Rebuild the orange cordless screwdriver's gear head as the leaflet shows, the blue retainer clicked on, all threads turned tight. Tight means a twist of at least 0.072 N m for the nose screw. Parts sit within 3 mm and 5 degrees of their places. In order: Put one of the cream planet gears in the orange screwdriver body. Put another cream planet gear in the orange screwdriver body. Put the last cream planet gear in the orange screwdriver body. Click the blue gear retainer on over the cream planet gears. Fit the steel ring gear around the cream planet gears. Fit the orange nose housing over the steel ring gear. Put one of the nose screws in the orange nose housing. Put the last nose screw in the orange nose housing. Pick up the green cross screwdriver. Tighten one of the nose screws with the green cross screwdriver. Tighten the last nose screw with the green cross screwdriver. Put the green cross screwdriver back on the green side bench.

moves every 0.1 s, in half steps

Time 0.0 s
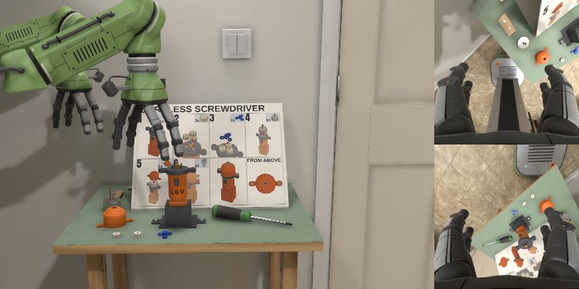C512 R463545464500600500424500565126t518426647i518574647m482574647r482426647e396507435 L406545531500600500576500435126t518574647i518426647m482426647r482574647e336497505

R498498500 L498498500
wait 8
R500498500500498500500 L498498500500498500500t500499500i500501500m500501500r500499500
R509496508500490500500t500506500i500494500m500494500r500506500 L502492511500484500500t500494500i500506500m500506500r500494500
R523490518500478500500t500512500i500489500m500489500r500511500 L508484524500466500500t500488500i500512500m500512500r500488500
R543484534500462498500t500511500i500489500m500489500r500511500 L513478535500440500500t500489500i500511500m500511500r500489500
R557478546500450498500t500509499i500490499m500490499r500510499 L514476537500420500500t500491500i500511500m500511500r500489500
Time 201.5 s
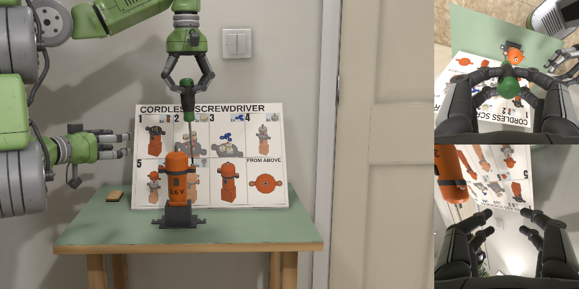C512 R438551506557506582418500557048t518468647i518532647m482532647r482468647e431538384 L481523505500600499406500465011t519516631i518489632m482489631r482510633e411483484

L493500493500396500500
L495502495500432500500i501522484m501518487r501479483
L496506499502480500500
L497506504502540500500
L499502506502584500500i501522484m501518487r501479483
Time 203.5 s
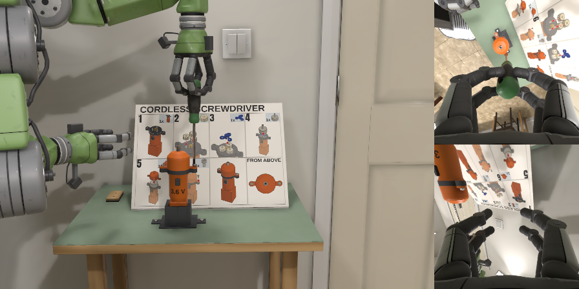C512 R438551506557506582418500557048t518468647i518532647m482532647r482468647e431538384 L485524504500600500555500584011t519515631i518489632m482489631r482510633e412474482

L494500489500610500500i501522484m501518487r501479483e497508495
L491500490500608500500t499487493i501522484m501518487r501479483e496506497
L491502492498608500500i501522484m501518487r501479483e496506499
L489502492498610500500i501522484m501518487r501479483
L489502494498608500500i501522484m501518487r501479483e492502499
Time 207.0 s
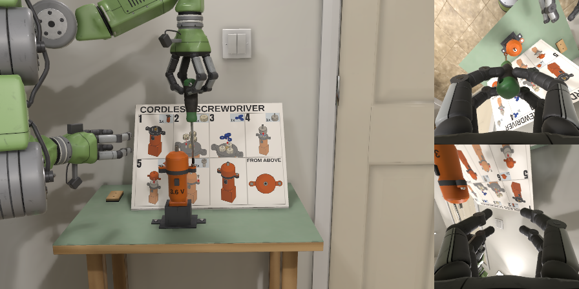C512 R438551506557506582418500557048t518468647i518532647m482532647r482468647e431538384 L483523505500600500419500559011t518516631i518489632m482488631r482510633e413484484

Re498500500 L488498500500390500500i501521485m501518487r501479484e492496501
L488498498500390500500i501521485m501518487r501479484e494498499
Re500500500 L488498496500390500500i501521485m501518487r501479484e492496499
L491498494500388500500i501521485m501518487r501479483e494498497
L491500494500396500500i501521485m501518487r501479483e494504497
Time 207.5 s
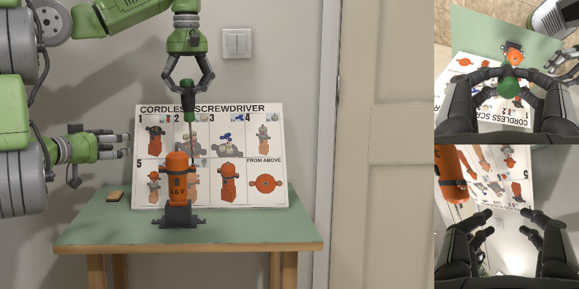C512 R438551506557506582418500557048t518468647i518532647m482532647r482468647e431538384 L481523505500600500406500465011t518516631i518489632m482488631r482510633e411483483

L492502497500432500500i501521485m501518487r501479483
L496504499500480500500i501521485m501518487r501479483
L500504502502540500500i501521485m501518487r501479483
L501502504502586500500i501521485m501518487r501479483
L501502504502610500500i501521485m501518487r501479483
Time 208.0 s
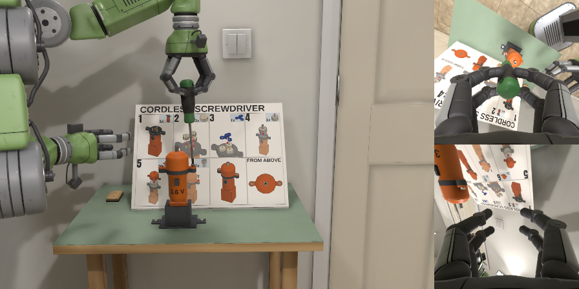C512 R438551506557506582418500557048t518468647i518532647m482532647r482468647e431538384 L481524505500600500407500464011t518516631i518489632m482488631r482510633e411483483

L503502505500614500500i501521485m501518487r501479483
L506502503500614500500i501521485m501518487r501479483
Re500502500 L506502501500614500500i501521485m501518487r501479483e502470500
L504502499502614500500i501521485m501518487r501479483
L505502497502614498500i501521485m501518487r501479484
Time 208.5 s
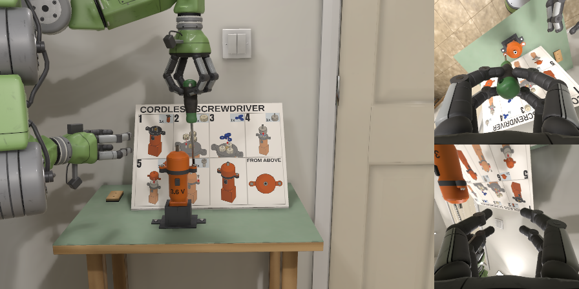C512 R438551506557506582418500557048t518468647i518532647m482532647r482468647e431538384 L483524506500600500420500561011t518516631i518489632m482488631r482510633e411476484

L505502495500614498500
L503502492500614500500e502490498
L501502492500612500500e503498496
L502502490500614500500e501502496
L500502490500614500500e499506496
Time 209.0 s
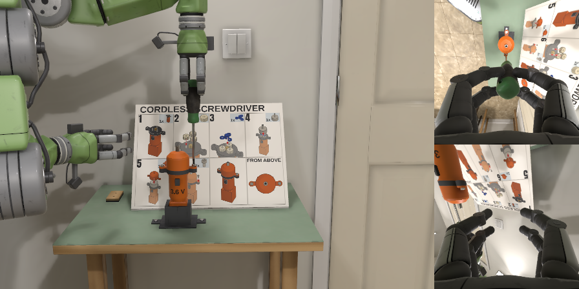C512 R438551506557506582418500557048t518468647i518532647m482532647r482468647e431538384 L485524504500600500509500600011t518516631i518489632m482488631r482510632e412473483

L498502489500614500500e497506495
L496502489498612500500e496506497
L494502489498612500500e494506497
L492502488498612500500e494508497
L491502490500614500500e492508497
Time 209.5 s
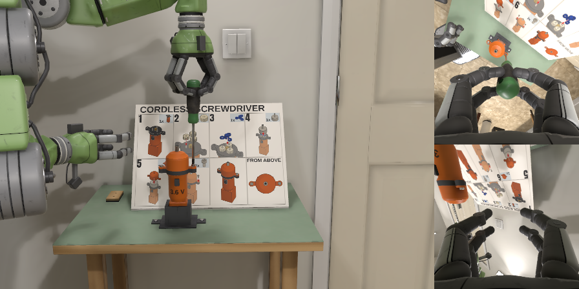C512 R438551506557506582418500557048t518468647i518532647m482532647r482468647e431538384 L484524502500600500589500546011t518516631i518489632m482488631r482510633e411474482

L489502492500614500500e494506497
L489502494498614500500e494506499
L488502496498612500500e496508501
L488502498500612500500e496508501
L488502500500612502500e496506501
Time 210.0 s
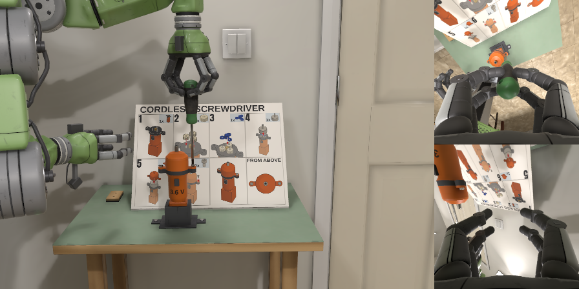C512 R438551506557506582418500557048t518468647i518532647m482532647r482468647e431538384 L483524502501600501586500448011t518516631i518489632m482488631r482510633e409476481

L488502500500606502500e497502504
L490502500498568502500
L492502499498526502500
hold
L496502499500500502500
hold
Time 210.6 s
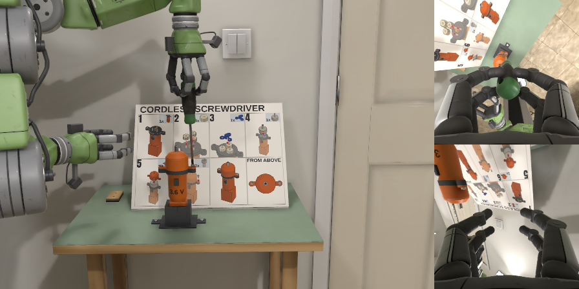C512 R438551506557506582418500557048t518468647i518532647m482532647r482468647e431538384 L482524502501600500549500413011t518516631i518489632m482488631r482510633e408476481

L496500499500498502500
L496498497500488502500
L496494497500474502500
L499494496500440502500
L503494496500408500500
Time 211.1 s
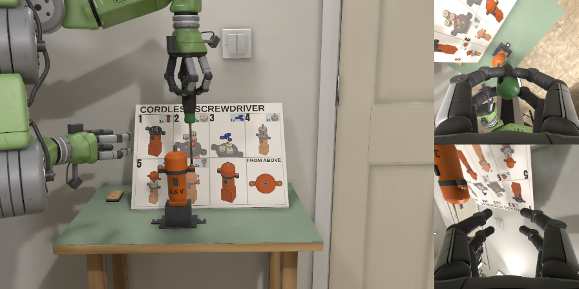C512 R438551506557507582418500557048t518468647i518532647m482532647r482468647e431538384 L482524502500600500567500425011t518516631i518489632m482488631r482510633e409477481

L505496497498392500500
L504496499498390500500
L504496501500390502500
L504498501500390502500
L504498503500390500500
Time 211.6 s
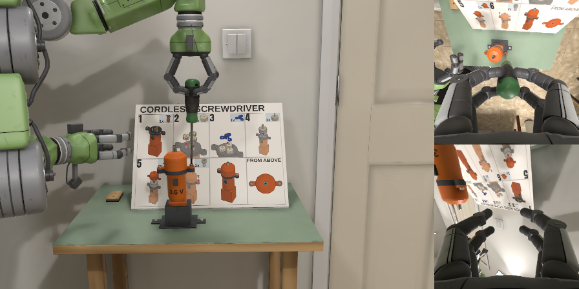C512 R438551506557506582418500557048t518468647i518532647m482532647r482468647e431538384 L484523502500600500599500513011t518516631i518489632m482488631r482510633e412481482

L501498504500388500500
L501496506498390500500
L499496506498390500500
L497498508500388500500
L497498508500390500500
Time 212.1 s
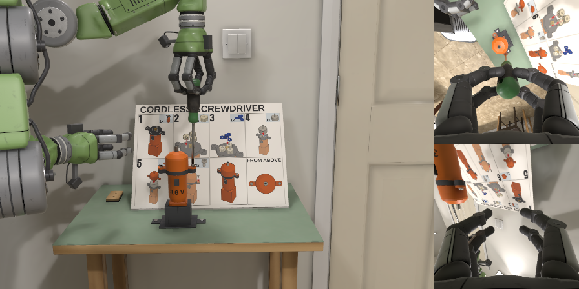C512 R438551506557506582418500557048t518468647i518532647m482532647r482468647e431538384 L485523503500600500543500590011t518516631i518489632m482488631r482510633e414484483

L495498507500390500500
Re500502500 L495498505500390500500e499500504
L493500505498388500500e495496505
Re500500502 L491500505498390500500e493496503
Re500502502 L489498504500390500500e491498503
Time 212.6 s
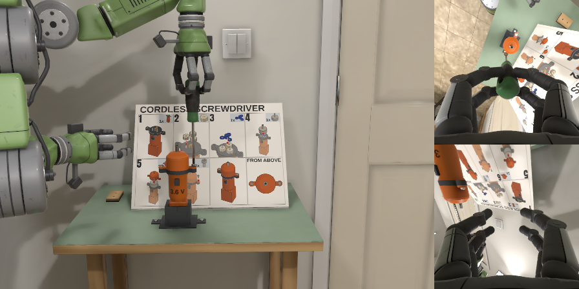C512 R438551506557506582418500557048t518468647i518532647m482532647r482468647e431537384 L484523505500600500447500585011t518516631i518489632m482488631r482510633e414484484

Re500504498 L488498502500390500500e492498501
L488498502500388500500e490496500
Re500494502 L490498500500388500500e490494500
Re500498502 L490498498500390500500e492496499
Re500504500 L488498496500390500500e492498497
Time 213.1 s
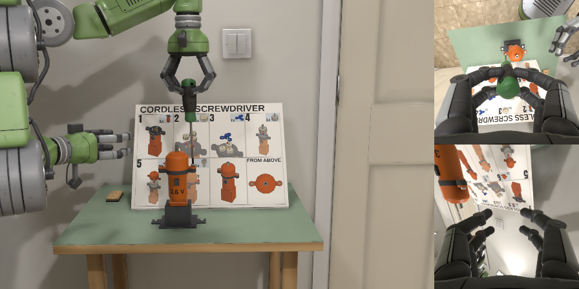C512 R438551506557506582418500557048t518468647i518532647m482532647r482468647e431537384 L482524505500600500400500503011t518516631i518489632m482488631r482510633e412483484

L489498494500388500500e494502497
L491498494500396500500e496506497
L494502497500432500500e498508498
L496504499500480500500
L498504502502540500500
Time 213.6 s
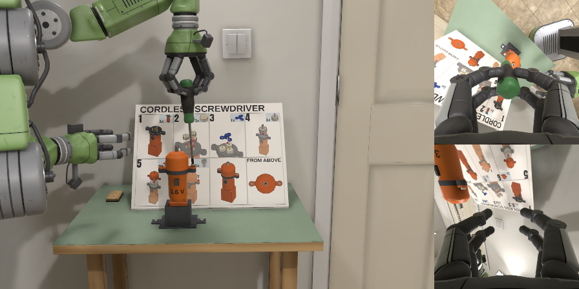C512 R438551506557506582418500557048t518468647i518532647m482532647r482468647e431538384 L481524504500600499421500439011t518516631i518489632m482488631r482510633e410485483

L499502506502586500500
L503502505502610500500
L503502505500614500500
Re500500498 L506502503500614500500e500470500
L506502501500614498500
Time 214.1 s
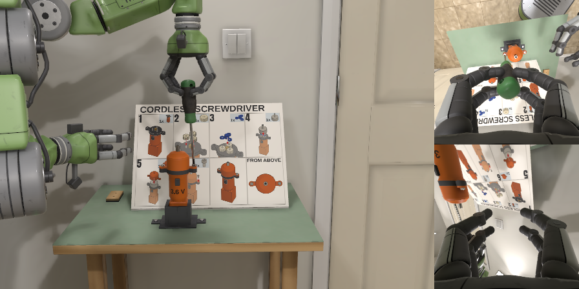C512 R438551506557506582418500557048t518468647i518532647m482532647r482468647e431538384 L482524506500600499403500523011t518516631i518489632m482488631r482510633e411479484

L505502497502614498500
L505500497502614500500
L505502495500614500500
L505502493500614500500e502490498
L501502492500612498500e501502496
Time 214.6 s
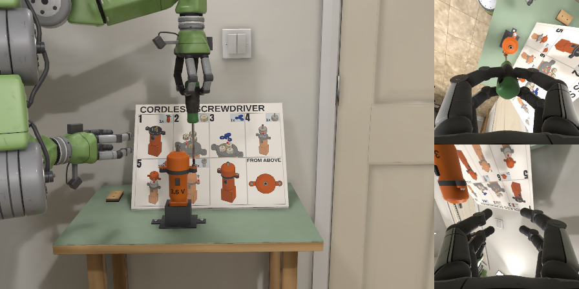C512 R438551506557506582418500557048t518468647i518532647m482532647r482468647e431538384 L484524505500600500469500595011t518516631i518489632m482488631r482510632e411473483

L500502490500612498500e501504496
L500502490500614500500e501506496
L498502489500614500500e501504496
L496502489498612500500e497504495
L494502489498612500500e494506497
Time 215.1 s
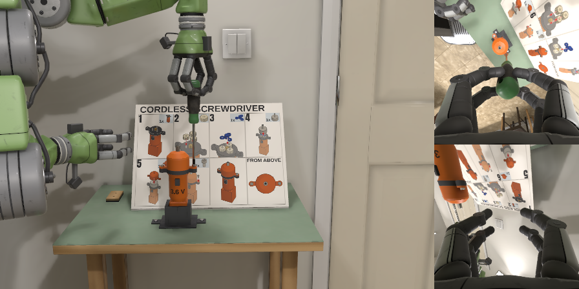C512 R438551506557506582418500557048t518468647i518532647m482532647r482468647e431538384 L485524503500600500564500577011t518516631i518489632m482488631r482510632e411474482

L492502488498612500500e496506497
L491502490500614500500e496508497
L491502492500612500500e494508497
L488502496500612500500e494508499
L488502498498612500500e494508501
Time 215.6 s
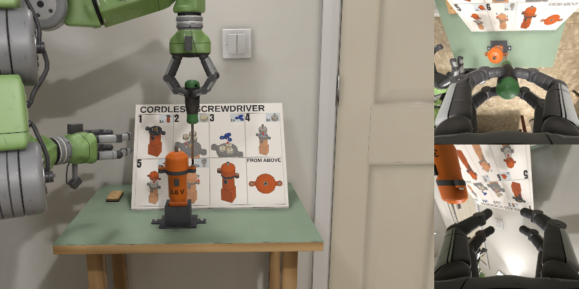C512 R438551506557506582418500557048t518468647i518532647m482532647r482468647e431538384 L483524502500600501599500487011t518516631i518489632m482488631r482510632e410475481

L488502498498614500500e496508501
L486502500500614502500e496506501
L488502500500606502500e496502501
L492502501498568502500e500500502
L494502499e502498502
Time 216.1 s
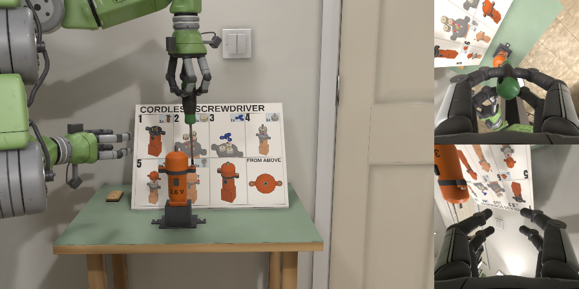C512 R438551506557506582418500557048t518468647i518532647m482532647r482468647e431538384 L482524502501600500551500414011t518516631i518489632m482488631r482510633e408476481

Le502498500
hold
hold
L496498499500490500500
L496494497500474502500
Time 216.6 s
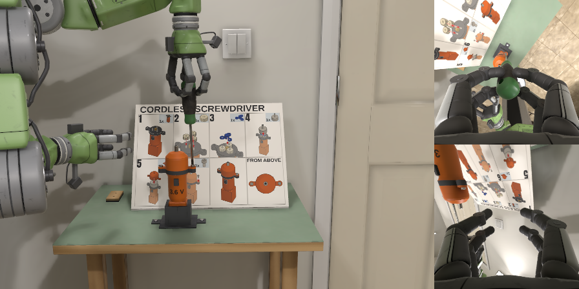C512 R438551506557506582418500557048t518468647i518532647m482532647r482468647e431538384 L482524502501600500553500416011t518516631i518489632m482488631r482510633e408477481

L499494496500440502500t500486491i501521486m501519487r501480484
L503494496500408502500
L503498496498392500500
L502498498498390500500
L502498500500390502500
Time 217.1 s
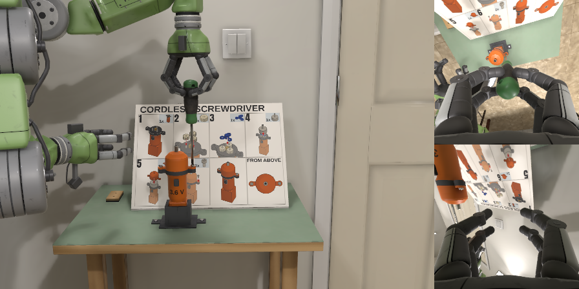C512 R438551506557506582418500557048t518468647i518532647m482532647r482468647e431538384 L483524501500600500599500484011t518516631i518489632m482488631r482510633e410480481

L504496501500390502500
L504496503500390500500
L503496505500388500500
L501496506498390500500
L499498504498390500500
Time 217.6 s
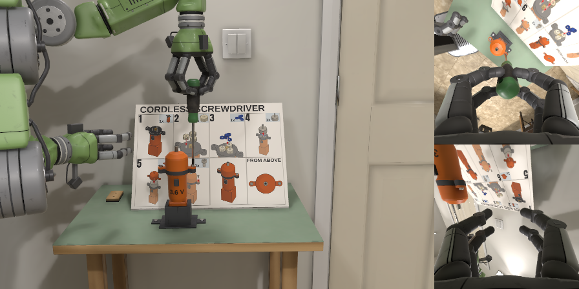C512 R438551506557506582418500557048t518468647i518532647m482532647r482468647e431538384 L485523503500600500567500574011t518516631i518489632m482488631r482510632e413483482

L497498506500388500500
L497498506500388500500
Re500502500 L495498505500390500500e501502504
L495500505498390500500
Re500502498 L493500507498390500500e495496503
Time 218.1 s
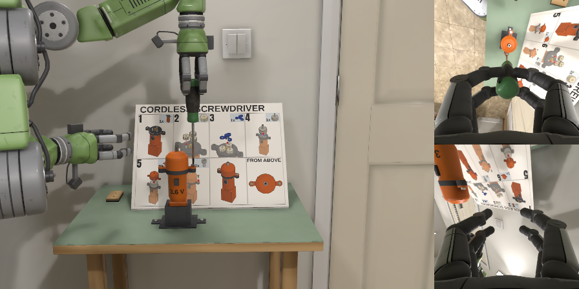C512 R438551506557506582418500557048t518468647i518532647m482532647r482468647e431538384 L484524504500600500474500597011t518516631i518489632m482488631r482510632e414485483

L491498507500390500500e495496503
Re500502502 L489498504500390500500e494494501
L489498502500390500500e494498501
Re500500500 L490498500500390500500e492494501
L490498498500388500500e492498499
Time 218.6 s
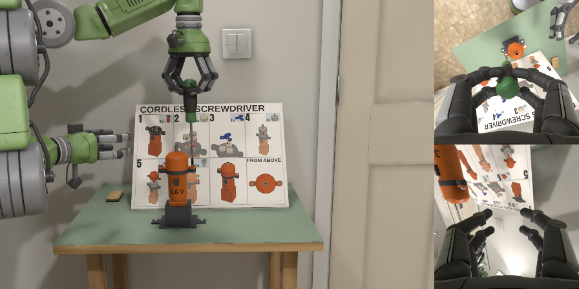C512 R438551506557506582418500557048t518468647i518532647m482532647r482468647e431538384 L483524505500600500405500532011t518516631i518489632m482488631r482510632e412484484

L490498498500388500500e496500499
Re500500502 L490498498500390500500e494498499
L490498496500390500500e494498499
L491498494500396500500e496502497
L492502497500434500500e498506498
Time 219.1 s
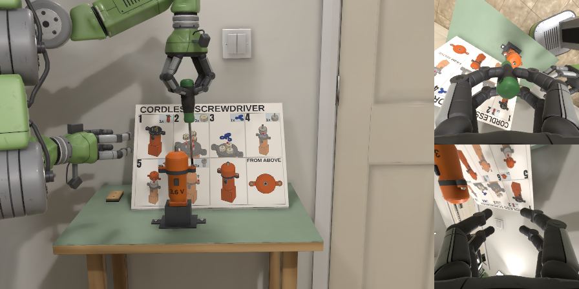C512 R438551506557506582418500557048t518468647i518532647m482532647r482468647e431538384 L481524504500600500419500442011t518516631i518489632m482488631r482510632e411484483

L494504499500480500500e500504500
L498504502500540500500
L499504504500586500500
L501504504502610500500
L504504503502616500500
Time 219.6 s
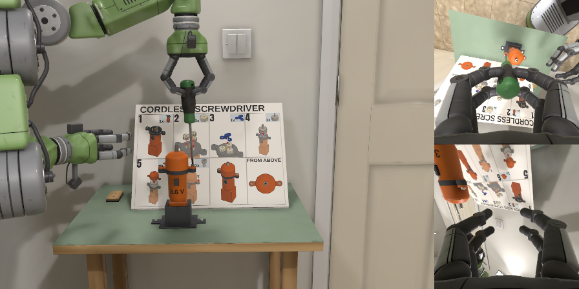C512 R438551506557506582418500557048t518468647i518532647m482532647r482468647e431538384 L482524505501600500400501493011t518516631i518489632m482488631r482510632e410483483

Re500500498 L506502501502616502500e502468500
L504502501500614502500
L504502499500614500500
L503502496500614498500
L503502494500614500500
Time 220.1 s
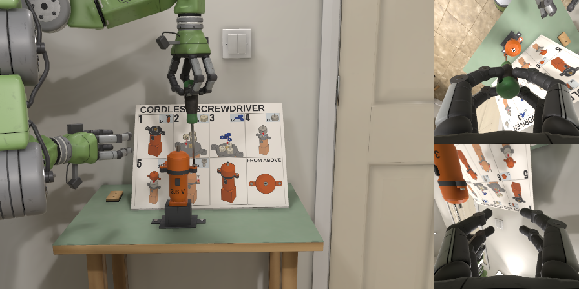C512 R438551506557506582418500557048t518468647i518532647m482532647r482468647e431538384 L484524505500600500441500581011t519516631i518489632m482488631r482510632e411476483

L503500494500614500500e503488496
L501502492500614500500
Re500500500 L499502492500614500500r501480486e501504496
L500500490500614500500e499508496
L498502489500612500500e499508496
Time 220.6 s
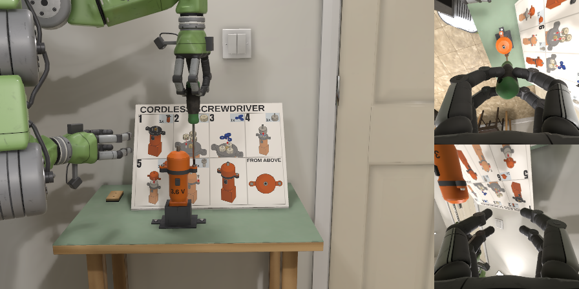C512 R438551506557506582418500557048t518468647i518532647m482532647r482468647e431538384 L485524503500600500538500593011t519516631i518489632m482488631r482510632e411474482

L495502491500614500500e497506495
L493502491500614500500e496506497
L493502493498612500500e494506497
L491502492498612500500e494506499
L491502494498614500500e494506499
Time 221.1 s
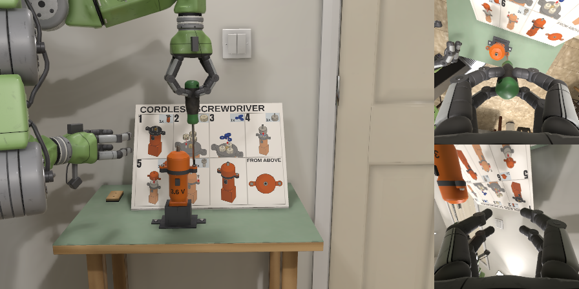C512 R438551506557506582418500557048t518468647i518532647m482532647r482468647e431538384 L484524502500600500599500517011t518516631i518489632m482488631r482510632e411475481

L491502494498614500500e494506499
L488502496498612500500e494506501
L488502498498612500500e494506501
L488502500500614500500e496506501
Re500502500 L489502502500606500500e494502501
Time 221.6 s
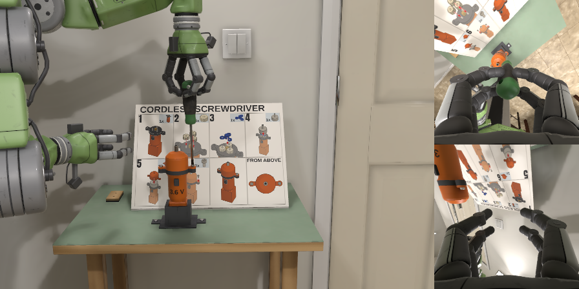C512 R438551506557506582418500557048t518468647i518532647m482532647r482468647e431537384 L482524502500600501567500426011t518516631i518489632m482488631r482510633e409476481

L492502501498568500500e499502504
Le501500504
hold
hold
L496498497500490502500
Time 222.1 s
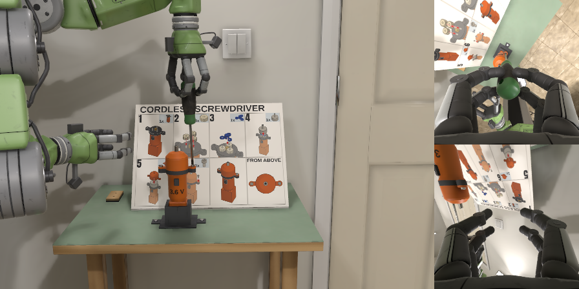C512 R438551506557506582418500557048t518468647i518532647m482532647r482468647e431538384 L481524502501600500551500414011t518516631i518489632m482488631r482510633e408476481

L498494498500474502500
L501494496500440500500
L503494496498408500500
L503498496498392502500
L502498500500390502500
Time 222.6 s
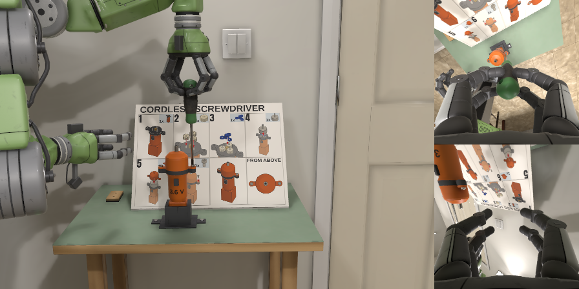C512 R438551506557506582418500557048t518468647i518532647m482532647r482468647e431538384 L483524501500600500594500465011t518516631i518489632m482488631r482510633e410479481

L504498501500390500500
L504498501500390500500
L504498503500388500500
L501498504500390500500
L501498506498390500500
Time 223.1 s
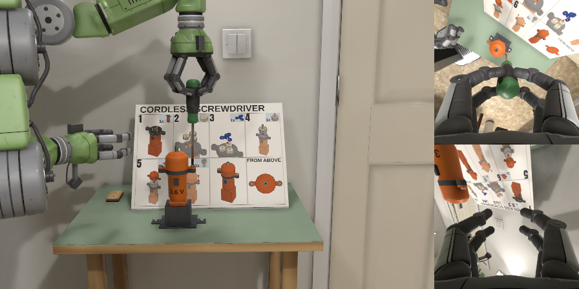C512 R438551506557506582418500557048t518468647i518532647m482532647r482468647e431538384 L484524502500600500581500559011t518516631i518489632m482488631r482510633e413482482

L499498506498390500500
L497498506500388500500
L497498506500388500500
L497498506500390500500e503504505
L495498505500390500500e501498504
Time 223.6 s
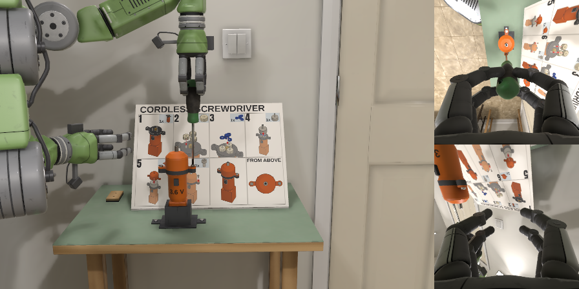C512 R438551506557506582418500557048t518468647i518532647m482532647r482468647e431538384 L485524504500600500494500600011t518516631i518489632m482488631r482510633e414485483

Re500500502 L491496505500390500500e495494503
L489498504500390500500e495496503
Re500502500 L489498504500388500500e493496503
L491498505500388500500e495498503
Re500502498 L489498502500388500500e494498501
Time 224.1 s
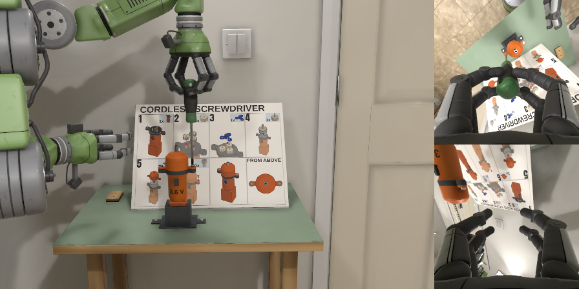C512 R438551506557506582418500557048t518468647i518532647m482532647r482468647e431538384 L483524505500600500413500549011t519516631i518489632m482488631r482510633e413484484

L490498500500390500500e494498501
Re500500502 L490498498500390500500e492496499
L488498496500390500500e494498499
Re500502500 L489498494500390500500e492496497
L491498494500396500500e494498497
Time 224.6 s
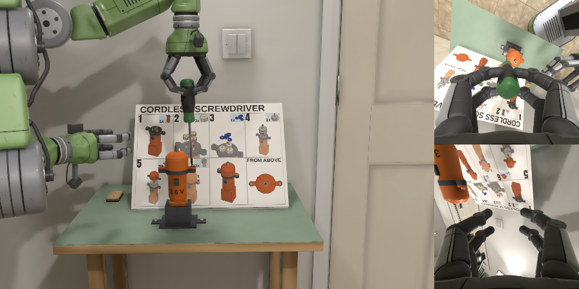C512 R438551506557506582418500557048t518468647i518532647m482532647r482468647e431538384 L481524505500600500411500455011t519516631i518489632m482488631r482510633e411484483

L492504497500432500500
L496506499
L496506499500496500500
hold
hold
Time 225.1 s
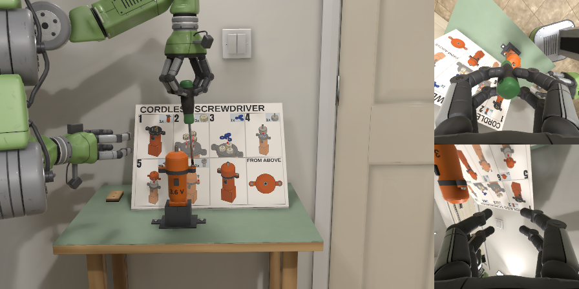C512 R438551506557506582418500557048t518468647i518532647m482532647r482468647e431538384 L481524504501600500422500437011t518516631i518489632m482488631r482510633e410485483

L500502502500546500500
L501504504500590500500
L501504504502612500500
L502502502502616500500
L504502501500616502500
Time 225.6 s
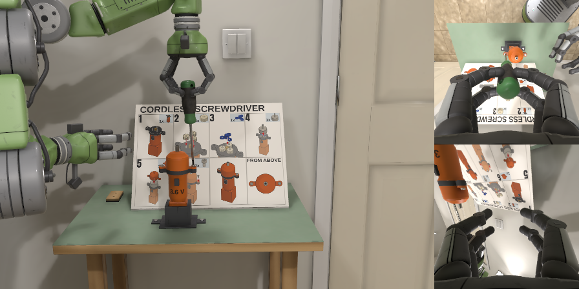C512 R438551506557506582418500557048t518468647i518532647m482532647r482468647e431538384 L482524505500600500401500512011t519516631i518489632m482488631r482510633e410482483

Re502500500 L506502501500616502500e502470500
L504502499500616500500
L503502496500614498500
L503502494500616500500
L503502492500614500500
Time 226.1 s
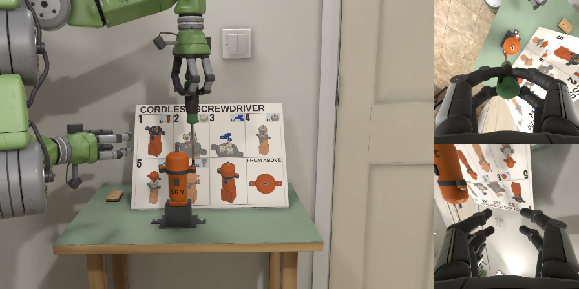C512 R438551506557506582418500557048t518468647i518532647m482532647r482468647e431538384 L484524505500600500458500591011t519516631i518489632m482488631r482510632e411475483

L501502492500614500500e501496496
L499502492500616500500e499504496
L497502491500616500500e499506496
Re500498500 L498502489500616500500e499508496
L496502489500616500500e497506495
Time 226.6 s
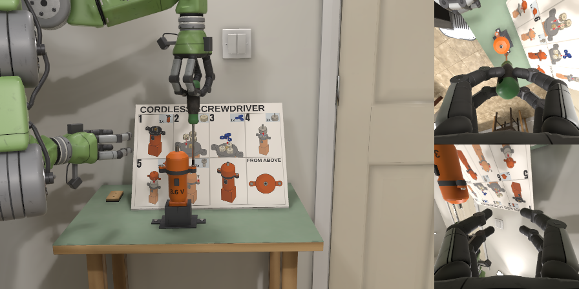C512 R438551506557506582418500557048t518468647i518532647m482532647r482468647e431538384 L485524503500600500556500583011t519516631i518489632m482488631r482510632e411474482

L493502491500614500500e497506495
L491502492500614500500e494506497
L491502492500614500500e496506497
L491502494498614500500e494506499
L490502496498614500500e496506499
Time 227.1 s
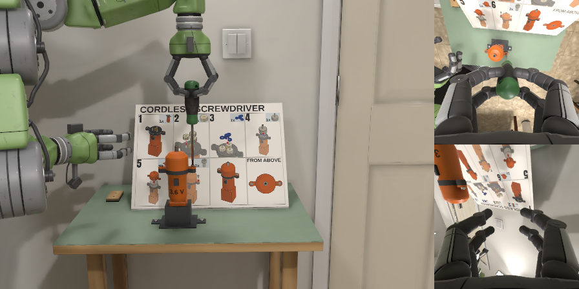C512 R438551506557506582418500557048t518468647i518532647m482532647r482468647e431538384 L483524502500600500600500497011t518516631i518489632m482488631r482510632e410475481

L488502498498614500500e496506501
L488502498500614500500e496506501
L488502500500614500500e496504501
L490502500500614500500e498504502
L491502503498614502500e499502504
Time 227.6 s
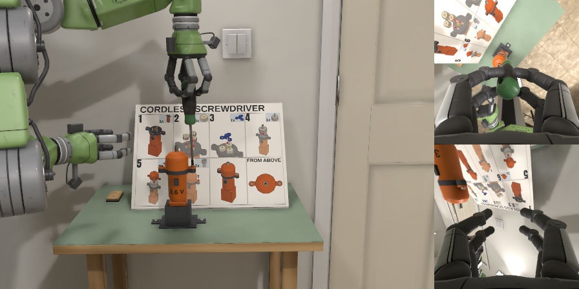C512 R438551506557506582418500557048t518468647i518532647m482532647r482468647e431537384 L482524502501600501559500419011t519516631i518489632m482488631r482510633e408477481

L491502505498608502500
L493502503500570500500
L494502501500528500500
hold
hold
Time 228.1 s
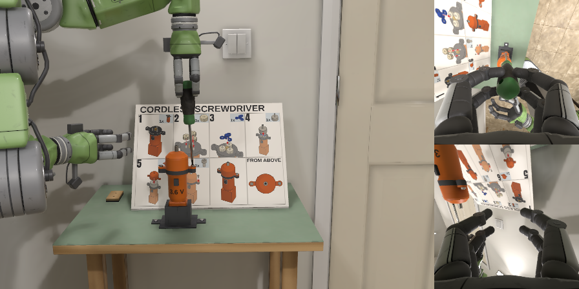C512 R438551506557506582418500557048t518468647i518532647m482532647r482468647e431538384 L481524503501600500511500401011t519516631i518489632m482488631r482510633e408476481

L498500498500492502500
L498498498500484502500
L496496497500486502500
L496494497500484500500
L499494496500452500500
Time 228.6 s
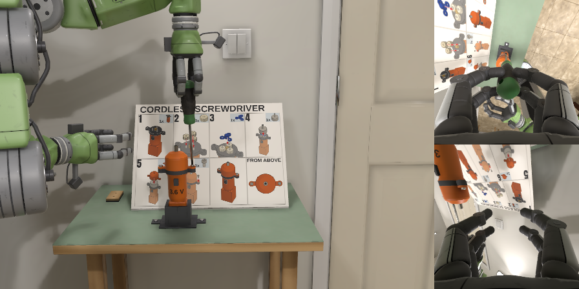C512 R438551506557507582418500557048t518468647i518532647m482532647r482468647e431538384 L481524502500600500525500403011t519516631i518489632m482488631r482510633e408476481

L501494496500414500500
L501496494500392502500
L503498494498388502500
L505500497500388500500
L504500501500390500500
